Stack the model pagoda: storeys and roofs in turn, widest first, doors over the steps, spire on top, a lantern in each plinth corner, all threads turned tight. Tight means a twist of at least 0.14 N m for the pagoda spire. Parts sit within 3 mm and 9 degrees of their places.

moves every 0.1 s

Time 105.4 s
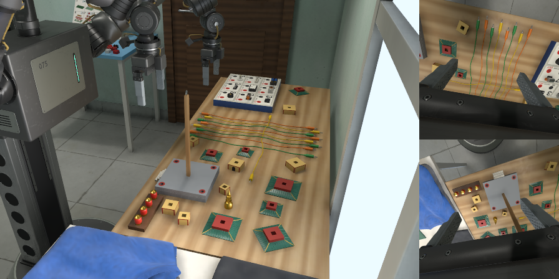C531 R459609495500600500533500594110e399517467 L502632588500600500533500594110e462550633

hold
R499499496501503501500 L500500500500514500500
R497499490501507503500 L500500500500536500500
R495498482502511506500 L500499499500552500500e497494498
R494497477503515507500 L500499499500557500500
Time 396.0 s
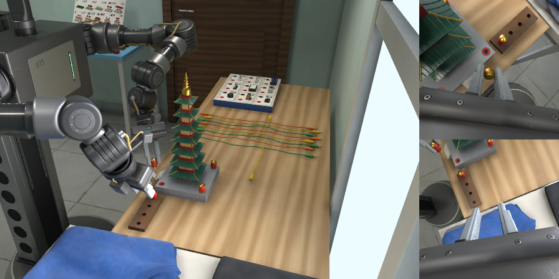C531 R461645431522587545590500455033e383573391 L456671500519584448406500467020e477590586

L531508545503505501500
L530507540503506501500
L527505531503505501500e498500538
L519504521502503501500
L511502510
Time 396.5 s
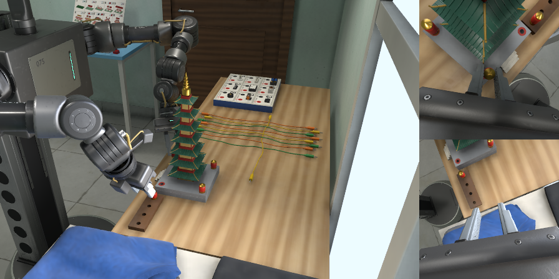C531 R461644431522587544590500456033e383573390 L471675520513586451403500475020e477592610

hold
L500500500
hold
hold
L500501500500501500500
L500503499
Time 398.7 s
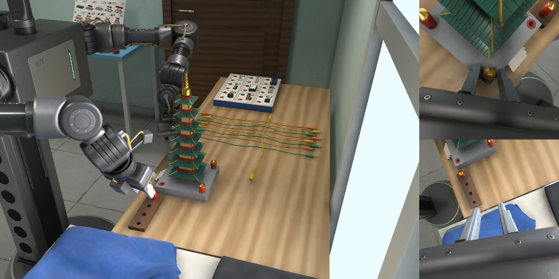C531 R461645431522587545590500455033e383573390 L472681521512586451403500476033e477597611

R499507512500501500500 L498492508
R498515524500502500500 L497482517
R498523536500503500500 L500474526500502500500
R498526543500503500500 L507471530500505500500
R497529547500503500500 L519472530500509500500
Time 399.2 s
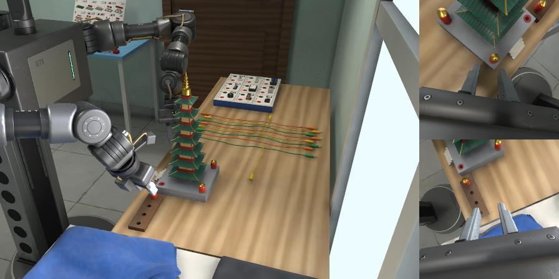C531 R460655446523587543588500452033e387578391 L473670531510586451402500480033e475591621

R497530547500504500500 L530475529500512500500e487481534
R497530546501504500500e523515511 L535477527501513500500
R497530546501504500500 L535477527501514500500
R497528546500504499500 L533477525500513500500
R497527543500503499500 L530480524500512500500
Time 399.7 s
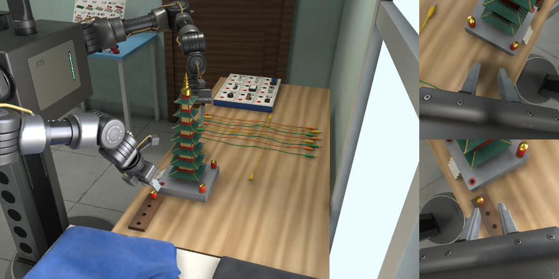C531 R459669470527587542584500446033e399586397 L490659545499587450400500503033e469583635

R497522535500502500500 L525484519500510500500
R498515524501502500500 L517489513500507500500
R499507512 L508494506
hold
hold
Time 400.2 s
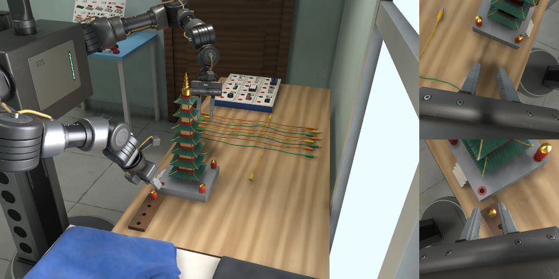C531 R458675478528587542583500444033e406591402 L496654550495587450401500511033e468580637

hold
hold
R500511499
R500522499 L500500500
R499526500
R500521500
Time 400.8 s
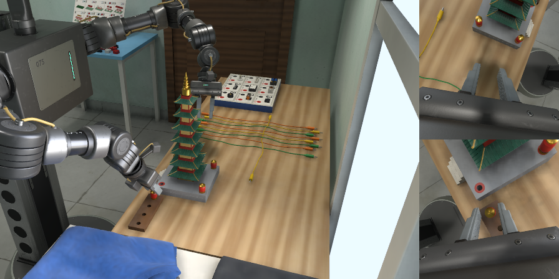C531 R458682478528586542583500444033e407596402 L496655549495587450401500511033e468580637

R500513500
hold
R500500500
R500500500500500500467
hold
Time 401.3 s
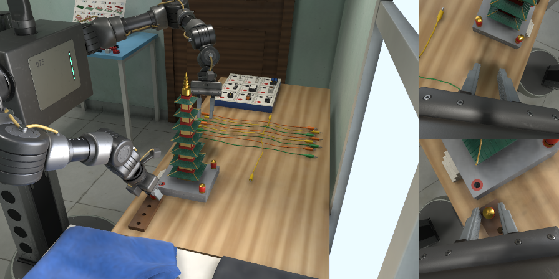C531 R458685478528587542583500444033e407599402 L496655550495587450401500511033e468580637

hold
hold
hold
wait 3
R500489500e501488500 Le500500499
R500479500
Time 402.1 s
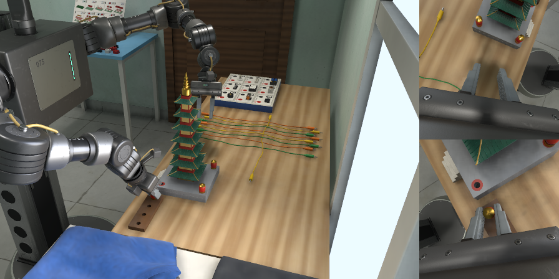C531 R458684478528586542583500444019e407597403 L497655549495587450401500511033e468580637

R502473504
R503476510499499500500
R508485520499497500500
R511495528500496500500
R511501527500497500500
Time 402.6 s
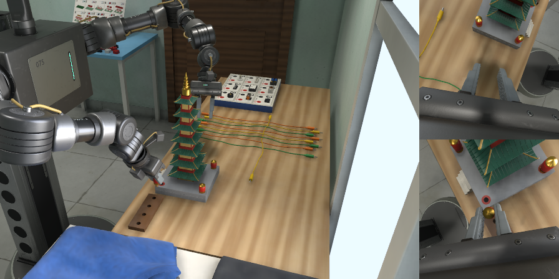C531 R460675484527587542585500447019e412591407 L496654549495587450401501511033e468580637

R507501520500498500500
R503500510
R501500503
hold
hold
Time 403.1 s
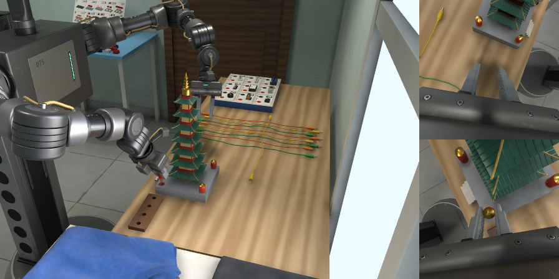C531 R463675491526587543586500449019e416591412 L496655549495587450401501511033e468580637

hold
R499502500
R499503500
R499505500
R500505500
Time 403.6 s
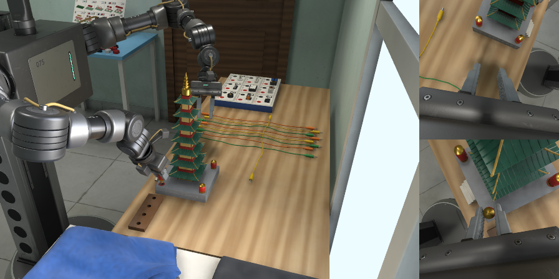C531 R463677491526587543586500449019e416592412 L496655549495587450401500511033e468580637

R500506500
R500506500
R500507500
R500507500
R500506500
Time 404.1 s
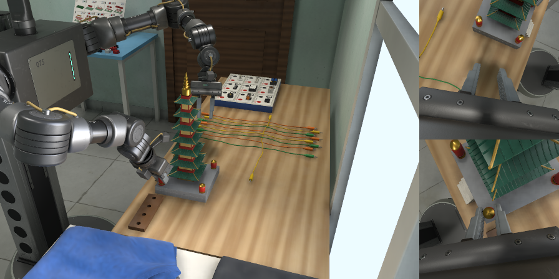C531 R463680491526587543586500449019e416595412 L497655550495587450401500511033e468580637

R500504500
R500502500
hold
hold
R500500500500500500513
hold
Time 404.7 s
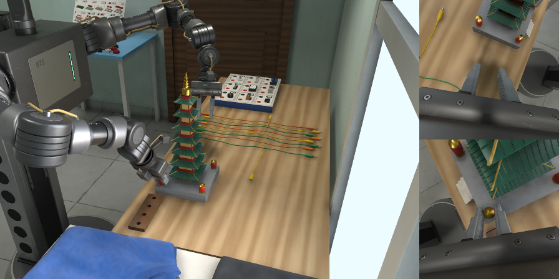C531 R463681491526587543586500449026e416596412 L497655550495587450401500511033e468580637

hold
hold
R497495496
R493487489
R489479482
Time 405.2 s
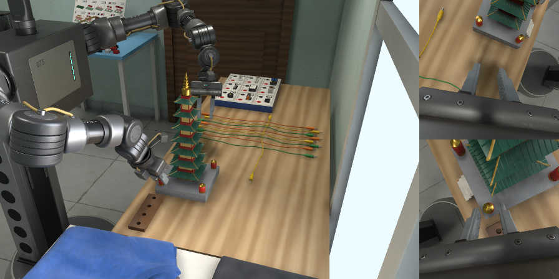C531 R462679489526587543586500449032e415594410 L497655550495587450401500511033e468580637

R487475478e480479481
R485471475e475476478
R484467472e471475478
R483466470e467478477
R482465470e464477477
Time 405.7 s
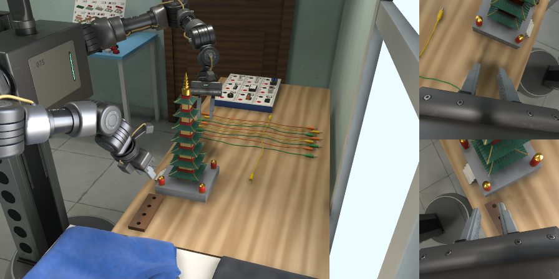C531 R455664476526587542586500448032e401583399 L497655550495587450401500511033e468580637

R484469474
R488477481
R493486488
hold
hold
